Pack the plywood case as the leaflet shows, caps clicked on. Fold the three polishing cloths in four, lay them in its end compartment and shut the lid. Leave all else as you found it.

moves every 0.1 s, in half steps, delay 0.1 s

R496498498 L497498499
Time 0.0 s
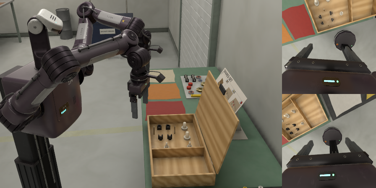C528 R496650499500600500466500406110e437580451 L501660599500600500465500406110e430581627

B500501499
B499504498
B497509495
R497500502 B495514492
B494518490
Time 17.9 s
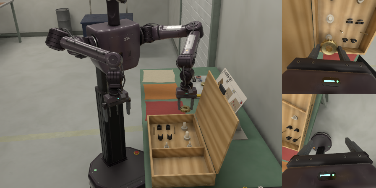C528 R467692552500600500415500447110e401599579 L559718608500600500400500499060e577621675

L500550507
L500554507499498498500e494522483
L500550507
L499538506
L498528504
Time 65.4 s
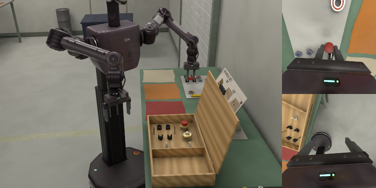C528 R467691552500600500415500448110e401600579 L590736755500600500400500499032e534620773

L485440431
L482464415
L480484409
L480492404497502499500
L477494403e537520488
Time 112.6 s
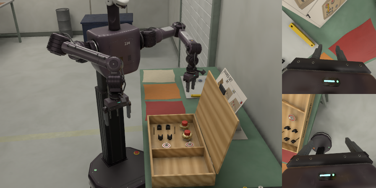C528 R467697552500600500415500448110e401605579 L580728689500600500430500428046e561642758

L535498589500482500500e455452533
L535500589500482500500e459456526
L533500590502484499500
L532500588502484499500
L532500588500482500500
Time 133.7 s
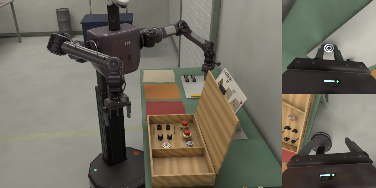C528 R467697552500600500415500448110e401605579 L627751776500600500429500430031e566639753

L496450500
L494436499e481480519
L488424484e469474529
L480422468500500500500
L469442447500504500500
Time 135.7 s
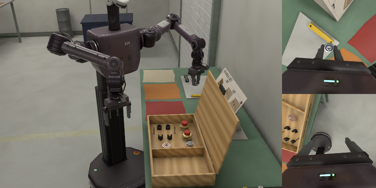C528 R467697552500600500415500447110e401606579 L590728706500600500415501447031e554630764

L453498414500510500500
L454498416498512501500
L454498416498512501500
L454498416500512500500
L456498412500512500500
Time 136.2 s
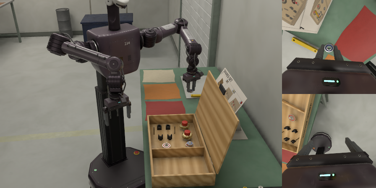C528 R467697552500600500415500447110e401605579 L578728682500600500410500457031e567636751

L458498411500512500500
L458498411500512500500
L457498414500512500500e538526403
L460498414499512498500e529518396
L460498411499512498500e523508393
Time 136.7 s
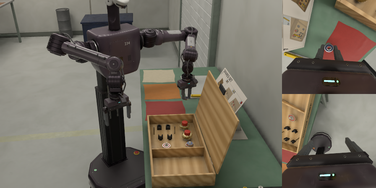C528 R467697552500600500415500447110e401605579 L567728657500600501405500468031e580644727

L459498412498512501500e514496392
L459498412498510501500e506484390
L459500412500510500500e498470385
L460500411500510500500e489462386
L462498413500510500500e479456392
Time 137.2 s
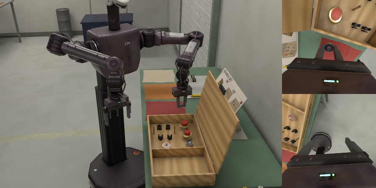C528 R467697552500600500415500448110e401605579 L556728632500600500402500478031e584642697

L460498411498510501500e469456394
L463500412497510499500e461468401
L463500412497510499500e456486407
L462500413500508500500e449496412
L462498413500508500500e444504415
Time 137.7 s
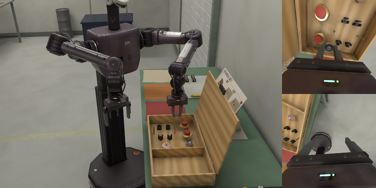C528 R467697552500600500415500448110e401605579 L546728606500600500401500487031e575632669

L462498413500508500500e440512420
L462500413498508501500e432512422
L464502414497508499500e426508428
L465500415497506499500
L466504420499506498500
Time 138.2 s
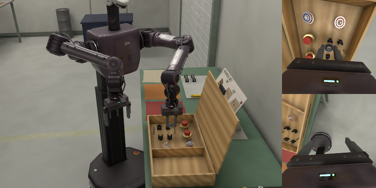C528 R467697552500600500415500448110e401605579 L536729581500600501400500495031e558634647

L470510427500506500500
L480524449
L489534471497500499500
L498534489
L501528502
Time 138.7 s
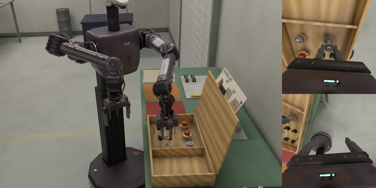C528 R467697551500600500415500448110e401605579 L528734563500600501400500499031e536641634

L502514506
L500502504
hold
hold
hold
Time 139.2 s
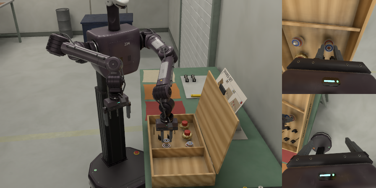C528 R467697552500600500415500447110e401606579 L528738563500600500400500499031e534644633

hold
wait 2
L503498508
L504498510
L504498510
hold
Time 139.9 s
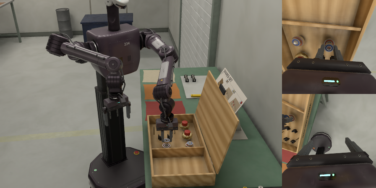C528 R467697552500600500415500447110e401606579 L529738563500600500400500499031e535643634

hold
hold
L499498506
L497500507
L499502506
L499504506
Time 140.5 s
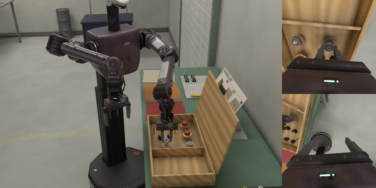C528 R467697552500600500415500448110e401606579 L529739563500600500400500499031e536643634

L499504506
L500504504
L500506504
L500506504
L502504506
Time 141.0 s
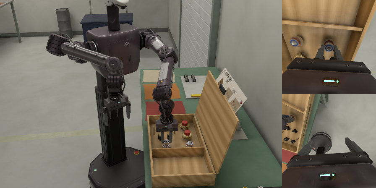C528 R467697552500600500415500448110e401606579 L528741563500600500400500499031e535645634

L502504506
L502504506
L500504504
L500506504
L499506506
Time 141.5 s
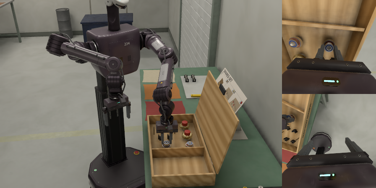C528 R467697552500600500415500447110e401606579 L529742563500600500400500499031e534646633

L499504506
L500504507
L500506507
L500506504
hold
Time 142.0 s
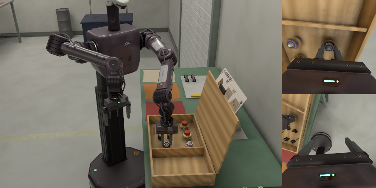C528 R467697552500600500415500447110e401606579 L529744563500600500400500499031e534647633

hold
L500498507
hold
hold
L500498504500500500513
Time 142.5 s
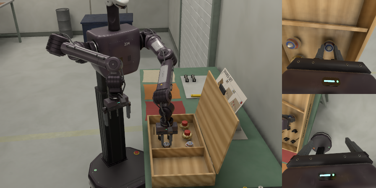C528 R467697552500600500415500448110e401606579 L528745563500600500400500499031e534648633

hold
hold
hold
hold
hold
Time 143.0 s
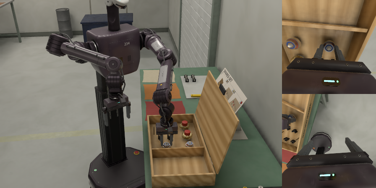C528 R467697552500600500415500448110e401606579 L528745563500600500400500499043e533648633

L500498507
hold
hold
L500484504
L500466504
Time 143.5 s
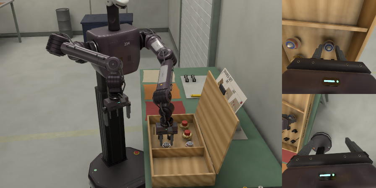C528 R467697552500600500415500448110e401606579 L528744563500600500400500499044e533648633

L503448508
L503440517
L515444543e557452523
L528454570501502502500
L537472588
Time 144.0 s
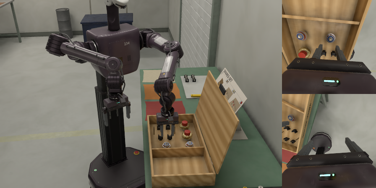C528 R467697551500600500415500448110e401605579 L531731569501600500400501499044e543638637

L539490596
L537496595
L537498595
L537498595e561494575
L537498595e553490576
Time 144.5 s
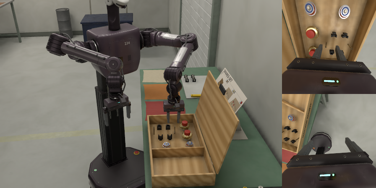C528 R467697552500600500415500448110e401605579 L541728595500600500400500500044e567633656

L537498595e548494579
L537498595e542498582
L538496594e535496585
L538498594e530498588
L537498595
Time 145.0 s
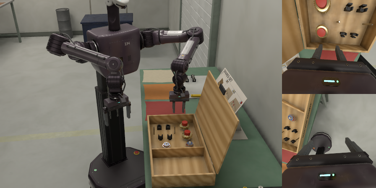C528 R467697552500600500415500447110e401606579 L552728621500600500400500500044e580631680

L537498595
L538500594
L539498591
L537498592
R498498501 L537498592500502500500
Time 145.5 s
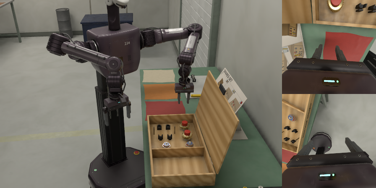C528 R467697552500600500415500448110e401605579 L562727647500600500400500500044e584634710

L538498594
L537500595
L533500593
L528500593
L525500595
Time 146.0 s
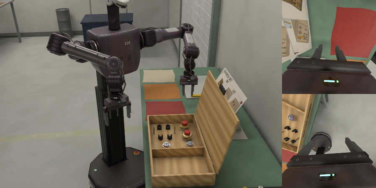C528 R467697552500600500415500448110e401605579 L573727673499600499400499501044e574641741

L523500599e436500578
L520500599e435476569
Re504500500 L517498598e433462562
L514498597e434450549
L511500600e436438538
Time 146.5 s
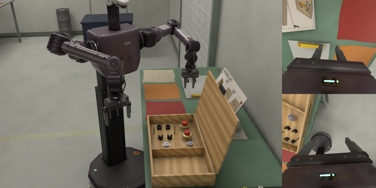C528 R467697552500600500415500447110e401605579 L579728700500600500400500501044e554640764

L511500600e438434530
L511498600e440448524
L510498598e444466519
L508502599e447480517
L508500599e452484514
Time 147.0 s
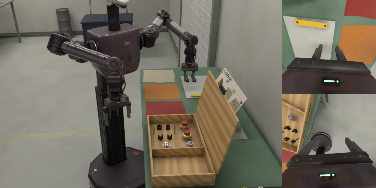C528 R467697552500600500415500448110e401605579 L582728728500600500400500501044e536625772

L508500599e459484510
L506500600500502500500e470488505
L508500599
L508500599
L508502599
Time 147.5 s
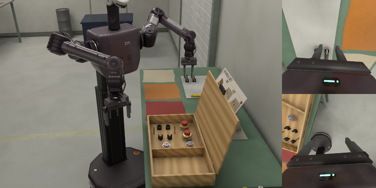C528 R467697552500600500415500448110e401605579 L585728756499600500400499502044e525620775

L507510593
L507520578
L505534553
L501544528e514528503
L499540510
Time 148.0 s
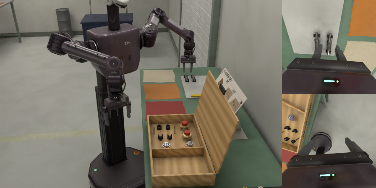C528 R467697552500600500415500448110e401605579 L587735776499600500400499502044e526621775

L498528504
L497514499
hold
hold
hold
hold
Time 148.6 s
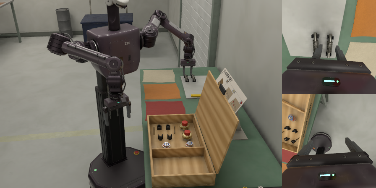C528 R467697552500600500415500448110e401605579 L587740777500600500400500502044e528625775

hold
L496498498
L495498496
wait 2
L498500501500500500494
L497504502
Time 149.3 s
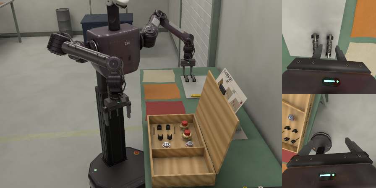C528 R467697552500600500415500448110e401605579 L587740777500600500400500501044e528625775

L496510500
L497518502
L497524502
L497524502
L497522502
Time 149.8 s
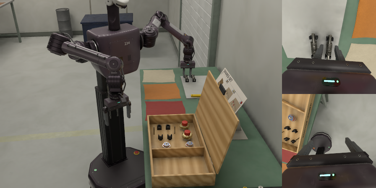C528 R467697552500600500415500448110e401605579 L586745777499600500400499501038e529627775

L497516502
L495510503
hold
hold
hold
L497500499499500498462
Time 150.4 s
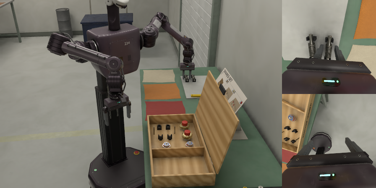C528 R467697552500600500415500448110e401605579 L586749777499600500400499501038e530629775

hold
L498498501
hold
hold
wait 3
L498484501
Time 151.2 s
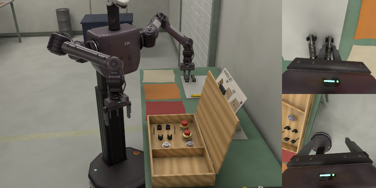C528 R467697552500600500415500448110e401605579 L586749777500600500400500501022e530629775

L497466499
L497448499e484476501
L496434493e477472501
L493428474
L492430450
